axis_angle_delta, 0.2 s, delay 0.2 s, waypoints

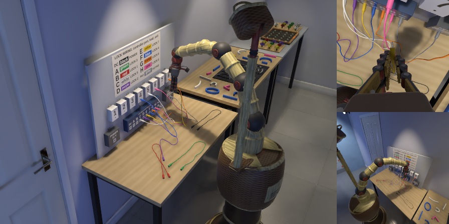R 731 -32 279, 6 5 -100, 61 -80 -1, 10. Base. Camera -832 1452 1453, 62 -57 -54, -67 -74 1

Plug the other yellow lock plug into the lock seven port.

position: 6.6 -3.0 -0.1; rotation: -0.03 -0.03 -1.00 21.0; gripper: 0.0
base: 0.0 0.0 0.0
